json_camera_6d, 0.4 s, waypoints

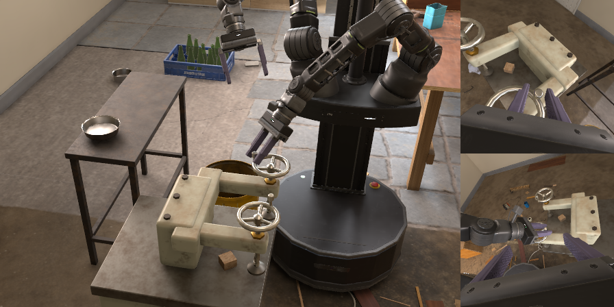R 54 -250 1726, 23 96 -14, -97 23 -3, 110. L 76 11 1723, -56 81 18, -48 -49 73, 36. Camera 1746, 0 -83 -56
{"right": {"position": [0.054, -0.250, 1.726], "rotation": [-0.002, -0.138, -0.990, -0.973, 0.228, -0.029], "gripper": 0.110}, "left": {"position": [0.076, 0.011, 1.723], "rotation": [-0.675, -0.323, -0.663, -0.478, -0.493, 0.727], "gripper": 0.036}}

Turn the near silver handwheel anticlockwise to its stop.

{"right": {"position": [0.054, -0.250, 1.726], "rotation": [-0.002, -0.137, -0.991, -0.973, 0.228, -0.029], "gripper": 0.110}, "left": {"position": [0.076, 0.011, 1.723], "rotation": [-0.671, -0.327, -0.665, -0.479, -0.494, 0.726], "gripper": 0.030}}
